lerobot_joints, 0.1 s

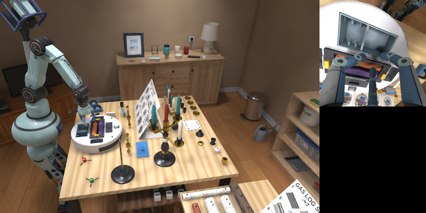R joints 30 15 126 9 38 -116, 327 -172 118, 0 7 -100, 18 98 6, 40, tips 0 -27 146, 25 14 147, -25 14 146. Torso joints 319. Base. Camera 557 -1544 1080, 17 83 -53, 98 -19 2
{"j1.pos": 29.8, "j2.pos": 15.0, "j3.pos": 126.3, "j4.pos": 8.6, "j5.pos": 37.5, "j6.pos": -116.5, "grip.pos": 28, "thumb_x.pos": 0.0, "thumb_y.pos": -27.0, "thumb_z.pos": 146.5, "index_x.pos": 24.9, "index_y.pos": 14.2, "index_z.pos": 146.7, "middle_x.pos": -24.9, "middle_y.pos": 13.9, "middle_z.pos": 146.4, "t1.pos": 319.5, "forward.pos": 0.0, "left.pos": 0.0, "turn_left.pos": 0.0}

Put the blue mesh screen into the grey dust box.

{"j1.pos": 22.4, "j2.pos": 15.7, "j3.pos": 123.5, "j4.pos": 7.5, "j5.pos": 38.0, "j6.pos": -93.0, "grip.pos": 27, "thumb_x.pos": 0.0, "thumb_y.pos": -26.6, "thumb_z.pos": 146.3, "index_x.pos": 23.3, "index_y.pos": 14.0, "index_z.pos": 146.8, "middle_x.pos": -23.8, "middle_y.pos": 13.9, "middle_z.pos": 146.5, "t1.pos": 319.4, "forward.pos": 0.1, "left.pos": -0.1, "turn_left.pos": 0.0}
